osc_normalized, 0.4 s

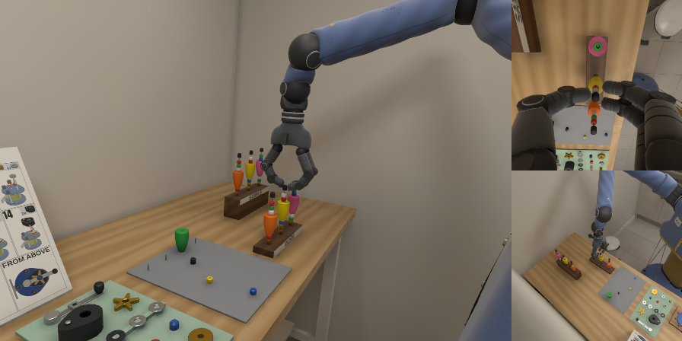R 723 -113 152, -1 -1 -100, -88 -48 1, 16, tips 0 -20 159, 15 18 160, -15 18 160. Base. Camera 43 453 393, 81 -55 -22, -54 -84 7

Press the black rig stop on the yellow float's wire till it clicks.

[-0.073, -0.006, 0.093, 0.000, 0.000, 0.000, 0.79, 0.000, 0.000, 0.000, 0.000, 0.000, 0.000, 0.000, 0.000, 0.000, 0.000, 0.000, 0.000]
